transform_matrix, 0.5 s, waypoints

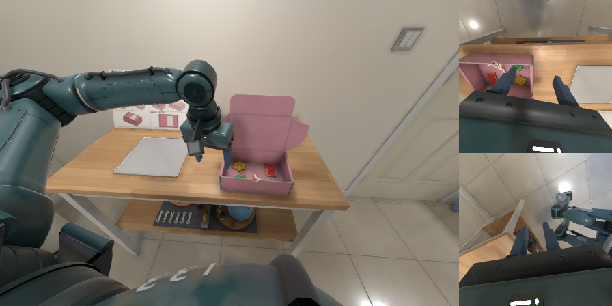R 314 -364 172, 1 9 -100, -100 1 -1, 30. L 389 169 160, 14 0 -99, 0 100 0, 74. Base. Head 19 40. Camera 110 27 446, 73 24 -64, 32 -95 0
right matrix: -0.008 -1.000 0.013 0.314 -0.996 0.009 0.091 -0.364 -0.091 -0.012 -0.996 0.172; gripper: 0.030
left matrix: -0.990 0.002 0.139 0.389 0.002 1.000 0.001 0.169 -0.139 0.001 -0.990 0.160; gripper: 0.074
base: 0.000 0.000 0.000
head: 0.324 0.700

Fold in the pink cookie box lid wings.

right matrix: -0.008 -1.000 0.013 0.314 -0.996 0.009 0.091 -0.364 -0.091 -0.013 -0.996 0.172
base: -0.001 -0.039 0.161
